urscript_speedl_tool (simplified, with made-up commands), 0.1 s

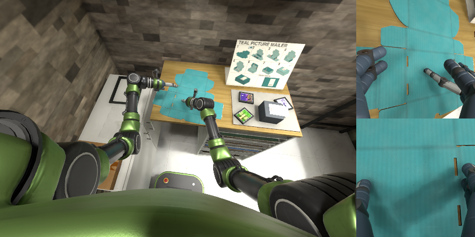R 107 796 537, 15 81 56, 98 -4 -20, 126, tips 0 -77 145, 12 74 147, -12 76 146. L -60 700 596, 55 71 44, 83 -45 -32, 85, tips 0 52 145, 12 -50 147, -12 -50 147. Base. Camera 815, 0 89 46, 100 0 0

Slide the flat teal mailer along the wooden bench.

right: speedl(in_tool([-0.087, 0.027, -0.063, 0.09, 0.01, -0.13]), a=5)
right: rq_move(0)
right: set_thumb([0.000, 0.000, 0.000])
right: set_index([0.000, 0.000, 0.000])
right: set_middle([0.000, 0.000, 0.000])
left: speedl(in_tool([0.025, -0.020, 0.045, -0.13, 0.07, 0.07]), a=5)
left: rq_move(83)
left: set_thumb([0.000, 0.000, 0.000])
left: set_index([0.000, 0.000, 0.000])
left: set_middle([0.000, 0.000, 0.000])
set_base([0.000, 0.000, 0.00])
